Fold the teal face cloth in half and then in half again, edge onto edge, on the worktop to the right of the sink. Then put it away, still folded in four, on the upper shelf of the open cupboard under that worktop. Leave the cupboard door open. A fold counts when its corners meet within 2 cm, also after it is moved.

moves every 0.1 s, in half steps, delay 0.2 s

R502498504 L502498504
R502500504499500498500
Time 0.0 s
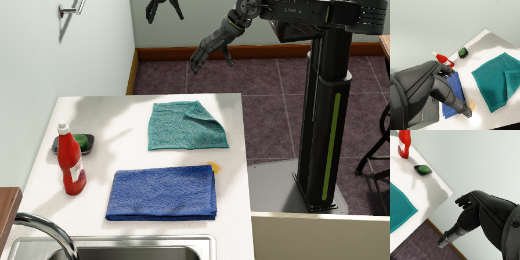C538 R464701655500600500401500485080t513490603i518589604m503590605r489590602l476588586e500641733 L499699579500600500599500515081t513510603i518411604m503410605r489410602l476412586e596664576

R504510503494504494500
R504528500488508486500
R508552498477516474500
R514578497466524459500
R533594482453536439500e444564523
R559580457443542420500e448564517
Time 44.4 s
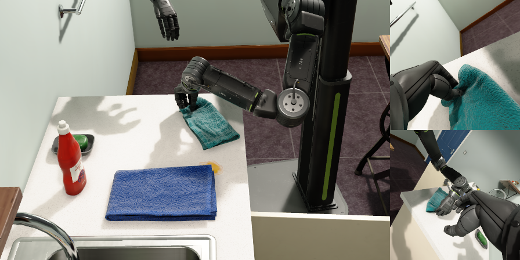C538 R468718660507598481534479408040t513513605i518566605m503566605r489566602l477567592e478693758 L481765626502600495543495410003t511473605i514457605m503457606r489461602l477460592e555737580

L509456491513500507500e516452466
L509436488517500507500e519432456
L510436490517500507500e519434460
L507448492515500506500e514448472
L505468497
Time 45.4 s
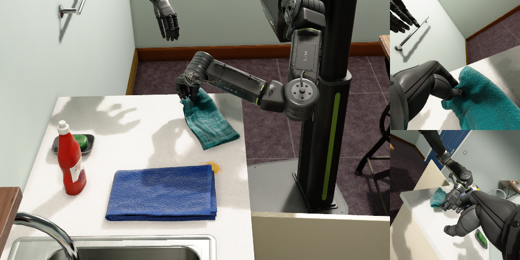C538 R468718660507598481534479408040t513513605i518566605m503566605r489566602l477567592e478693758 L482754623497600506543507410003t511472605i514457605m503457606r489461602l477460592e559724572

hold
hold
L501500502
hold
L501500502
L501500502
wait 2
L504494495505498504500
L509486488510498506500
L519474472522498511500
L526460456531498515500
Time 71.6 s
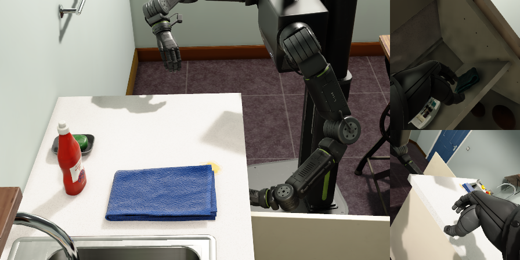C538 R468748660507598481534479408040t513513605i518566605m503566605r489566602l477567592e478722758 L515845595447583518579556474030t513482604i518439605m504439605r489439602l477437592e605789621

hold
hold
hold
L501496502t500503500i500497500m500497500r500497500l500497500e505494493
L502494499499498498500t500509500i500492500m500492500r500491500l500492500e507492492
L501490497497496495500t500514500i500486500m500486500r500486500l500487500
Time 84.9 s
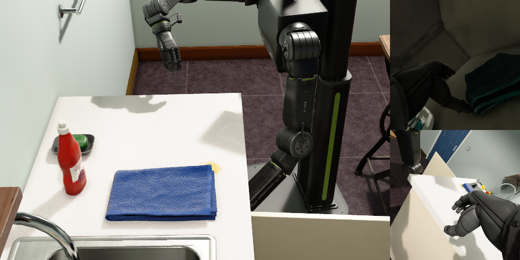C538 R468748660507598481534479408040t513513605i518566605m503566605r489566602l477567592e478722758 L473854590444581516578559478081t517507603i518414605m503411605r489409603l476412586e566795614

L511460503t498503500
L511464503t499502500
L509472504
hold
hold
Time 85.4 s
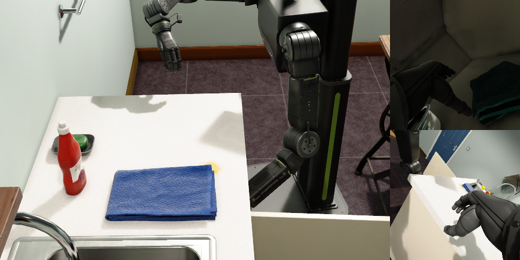C538 R468748660507598481534479408040t513513605i518566605m503566605r489566602l477567592e478722758 L475847590443581516578559478081t513511603i518414605m503411605r489409603l476412586e572795614

hold
hold
L516494500
L532490501499500498500
L562482501497498495500
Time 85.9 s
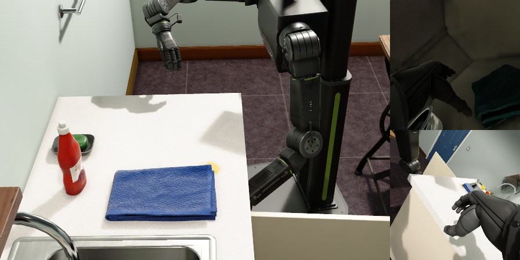C538 R468748660507598481534479408040t513513605i518566605m503566605r489566602l477567592e478722758 L476845590443580516577559478081t513511603i518414605m503411605r489409603l476412586e574795614

L590476501498498492500
L612470501497496490500
L624466501499496489500
L629466503498496488500e625458505
L629466503498496488500
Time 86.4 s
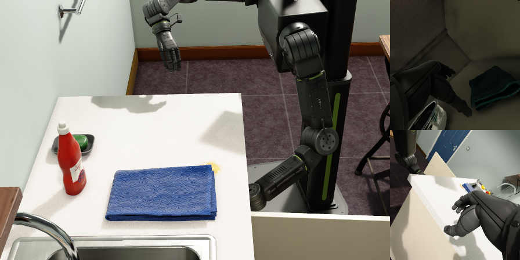C538 R468748660507598481534479408040t513513605i518566605m503566605r489566602l477567592e478722758 L489842590446583514580556479081t513511603i518414605m503411605r489409603l476412586e586794614

L622468502498498488500
L610470502497498490500
L586476503498498492500
L563484502
L537490501
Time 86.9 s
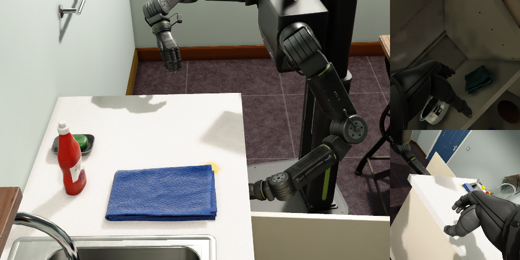C538 R468748660507598481534479408040t513513605i518566605m503566605r489566602l477567592e478722758 L513836590453587511585549480081t513511603i518414605m503411605r489409603l476412586e608785616

hold
hold
hold
hold
hold
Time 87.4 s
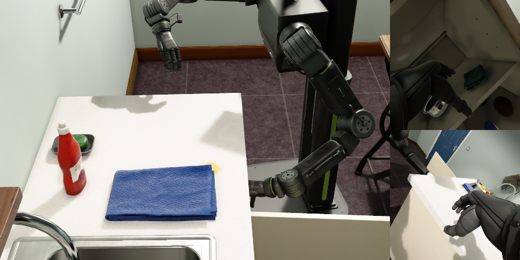C538 R468748660507598481534479408040t513513605i518566605m503566605r489566602l477567592e478722758 L519834589454588510586547480081t513511603i518414605m503411605r489409603l476412586e614782618

hold
hold
hold
hold
hold
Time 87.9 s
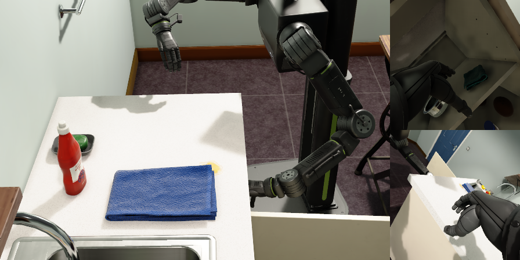C538 R468748660507598481534479408040t513513605i518566605m503566605r489566602l477567592e478722758 L519834589454588511586547480081t513511603i518414605m503411605r489409603l476412586e614782618

hold
hold
hold
hold
hold
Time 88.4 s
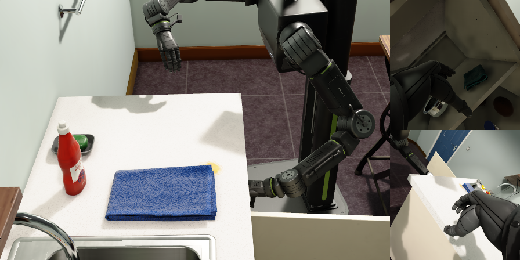C538 R468748660507598481534479408040t513513605i518566605m503566605r489566602l477567592e478722758 L519834589454588511586547480081t513511603i518414605m503411605r489409603l476412586e614782618

done
